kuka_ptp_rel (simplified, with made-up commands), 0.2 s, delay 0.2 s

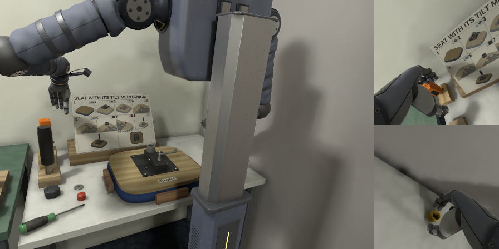R joints 4 20 -24 67 -13 -80 121, 376 -377 25, 0 0 -100, -10 -100 0, 43, tips 15 18 124, 24 76 125, 6 76 125, -10 40 66, -21 40 59. L joints 17 62 -32 100 41 -51 35, 528 396 293, -1 0 -100, -100 -6 1, 72, tips 15 -3 125, 21 -90 126, 4 -90 126, -12 -90 121, -28 -92 108. Torso joints 925. Base. Camera -580 408 589, 82 -47 -31, -47 -88 8

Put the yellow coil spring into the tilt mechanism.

R: GRIP(27.0)
R: SET_thumb({thumb_x 0.1, thumb_y 3.3, thumb_z 0.0})
R: SET_index({index_x 0.0, index_y -4.3, index_z 0.0})
R: SET_middle({middle_x 0.0, middle_y -4.3, middle_z 0.0})
L: GRIP(72.5)
